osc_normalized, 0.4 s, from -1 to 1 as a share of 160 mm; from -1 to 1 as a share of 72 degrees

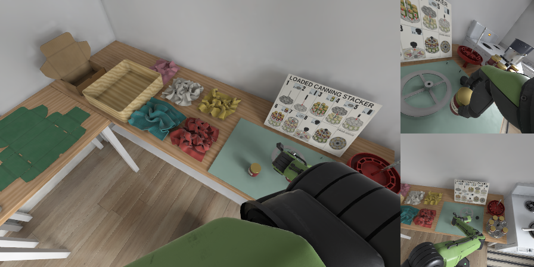R 197 -535 107, 5 -14 -99, -49 -87 10, 42, tips 15 16 124, 24 74 125, 6 73 125, -10 43 56. Base. Head -25 57. Camera 114 -30 883, 49 -23 -84, -42 -91 0

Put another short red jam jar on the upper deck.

[0.098, -0.225, 0.000, 0.013, -0.003, 0.227, 0.42, 0.000, 0.000, 0.000, 0.000, 0.000, 0.000, 0.000, 0.000, 0.000, 0.000, 0.000, 0.000, 0.000, 0.000, 0.000, 0.000, 0.000]
